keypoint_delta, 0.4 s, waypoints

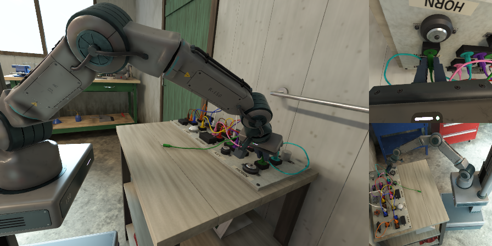R 282 259 491, 47 77 42, -68 1 74, 12. Base. Camera 318, 2 31 95, 100 -7 0

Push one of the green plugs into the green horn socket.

R501520501492501508507501491 B500500500
